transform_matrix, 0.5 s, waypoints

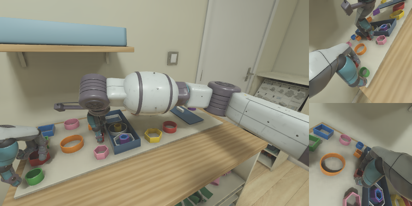R 782 176 927, 0 -1 -100, 98 -17 0, 23, tips 21 28 153, 22 89 155, 9 54 92. L 666 376 948, 0 1 -100, -87 49 0, 41, tips 21 -16 153, 22 -100 154, 9 -54 93. Base. Camera 253 195 1288, 81 -42 -40, -45 -89 4
right matrix: 0.173 0.985 -0.001 0.782 0.985 -0.173 -0.009 0.176 -0.009 0.001 -1.000 0.927; gripper: 0.023; thumb: 0.021 0.028 0.153; index: 0.022 0.089 0.155; middle: 0.009 0.054 0.092
left matrix: -0.493 -0.870 0.001 0.666 -0.870 0.493 0.005 0.376 -0.005 0.002 -1.000 0.948; gripper: 0.041; thumb: 0.021 -0.016 0.153; index: 0.022 -0.100 0.154; middle: 0.009 -0.054 0.093
base: 0.000 0.000 0.000

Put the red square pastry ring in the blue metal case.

right matrix: 0.173 0.985 0.000 0.782 0.985 -0.173 -0.009 0.175 -0.008 0.002 -1.000 0.921; gripper: 0.018; thumb: 0.021 0.033 0.153; index: 0.022 0.084 0.155; middle: 0.009 0.054 0.093
left matrix: -0.493 -0.870 0.001 0.666 -0.870 0.493 0.005 0.375 -0.005 0.002 -1.000 0.948; index: 0.021 -0.100 0.154
